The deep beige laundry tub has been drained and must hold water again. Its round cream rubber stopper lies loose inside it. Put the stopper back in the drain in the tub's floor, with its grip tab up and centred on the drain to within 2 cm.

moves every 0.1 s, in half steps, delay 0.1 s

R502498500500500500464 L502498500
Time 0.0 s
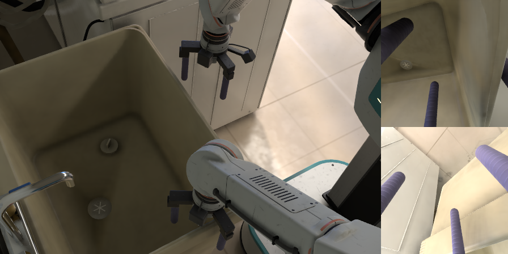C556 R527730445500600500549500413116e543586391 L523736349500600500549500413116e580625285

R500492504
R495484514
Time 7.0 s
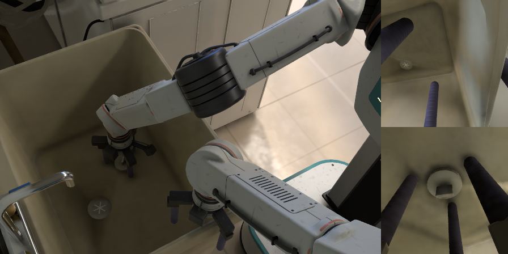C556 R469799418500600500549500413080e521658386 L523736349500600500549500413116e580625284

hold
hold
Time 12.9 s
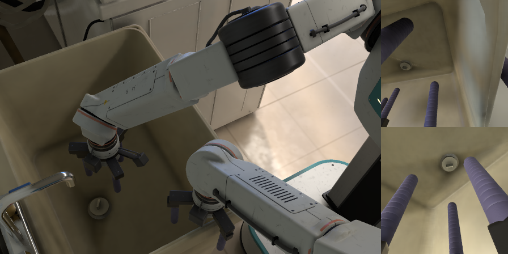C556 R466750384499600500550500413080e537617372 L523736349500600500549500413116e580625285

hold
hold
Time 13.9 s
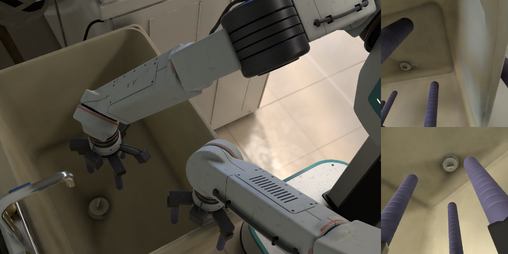C556 R467748384500600500550500413080e537614374 L523736349500600500549500413116e580625285

hold
hold
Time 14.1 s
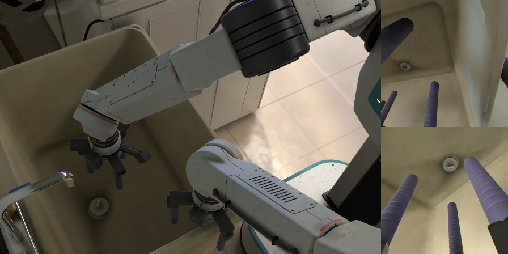C556 R467748384500600500550500413080e537614374 L523736349500600500549500413116e580625285

done
